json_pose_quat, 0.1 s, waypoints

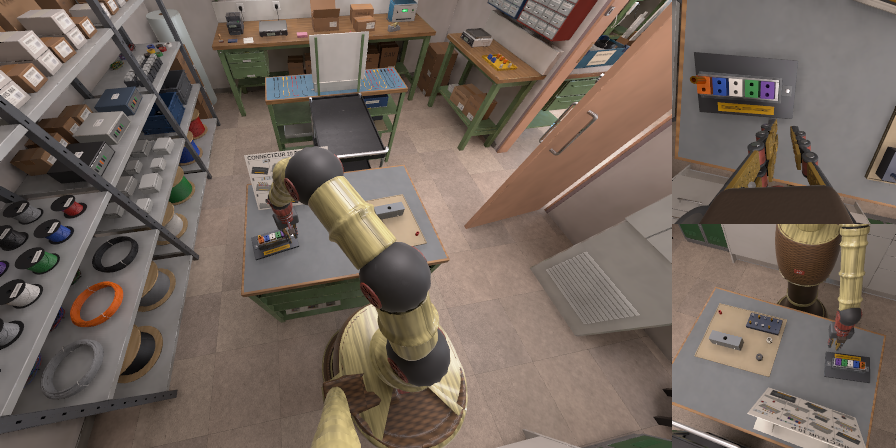R 584 267 117, -1 0 -100, 26 -97 0, 20. Base. Camera 48 181 1028, 52 -12 -85, -22 -98 0
{"arm": {"position": [0.584, 0.267, 0.117], "rotation": [0.002, -0.992, -0.129, 0.002], "gripper": 0.020}, "base": [0.000, 0.000, 0.000]}

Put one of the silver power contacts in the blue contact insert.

{"arm": {"position": [0.559, 0.201, 0.117], "rotation": [0.000, -0.992, -0.126, 0.005]}, "base": [0.001, 0.000, 0.000]}
